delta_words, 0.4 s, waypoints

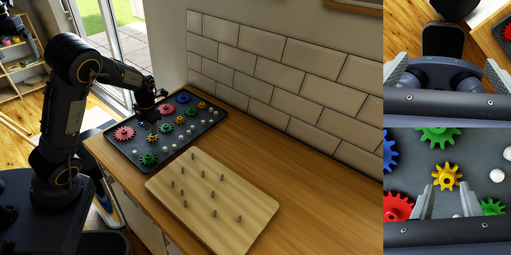R -183 655 708, 0 100 0, 72 0 -70, 36. L -600 340 755, 0 100 0, 100 0 1, 110. Base. Camera 1627, -1 67 74, 100 2 0

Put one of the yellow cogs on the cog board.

R right 1 down 32 away 1 tipaway 0 L right 0 tipaway 0 B500500500
